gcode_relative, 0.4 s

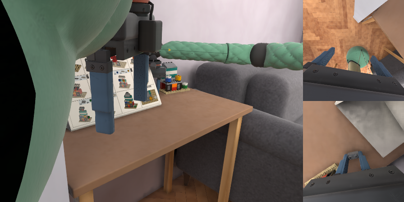R 907 -215 760, -8 7 -99, 63 77 0, 30. L 406 434 995, 0 0 -100, 41 -91 0, 110. Base. Camera 177 645 1113, 62 -71 -34, -75 -66 3

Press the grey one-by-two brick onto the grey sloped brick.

T1 G91 G1 X-0.5 Y-2.7 Z14.7 A-0.2 B0.1 C-1.2 S0.3
